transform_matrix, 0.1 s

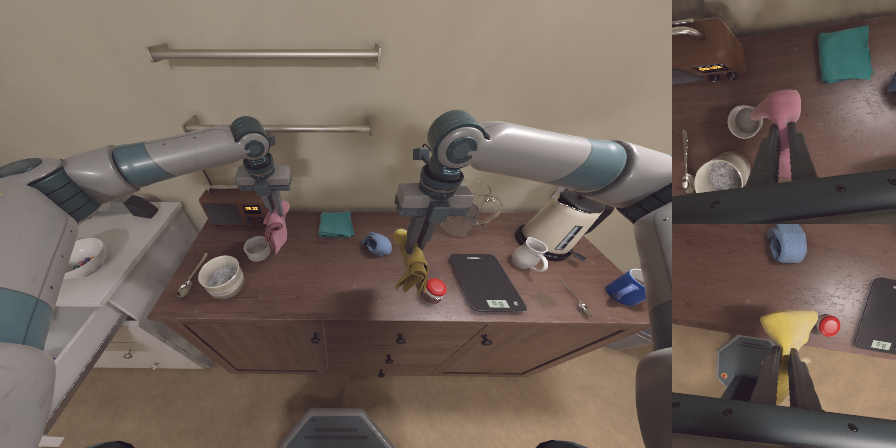R 478 -185 381, 0 0 -100, 1 -100 0, 13. L 665 183 332, 22 0 -98, 1 -100 0, 13. Base. Head 0 44. Camera 138 0 788, 72 0 -70, 0 -100 0
right matrix: 1.000 0.008 -0.003 0.478 0.008 -1.000 0.002 -0.185 -0.003 -0.002 -1.000 0.381; gripper: 0.013
left matrix: 0.976 0.005 0.216 0.665 0.005 -1.000 0.003 0.183 0.216 -0.002 -0.976 0.332; gripper: 0.013
base: 0.000 0.000 0.000
head: -0.001 0.768

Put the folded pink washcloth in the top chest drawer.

right matrix: 1.000 0.009 -0.004 0.478 0.009 -1.000 0.003 -0.183 -0.003 -0.003 -1.000 0.384; gripper: 0.009
left matrix: 0.978 0.005 0.207 0.632 0.005 -1.000 0.004 0.201 0.207 -0.003 -0.978 0.346; gripper: 0.009
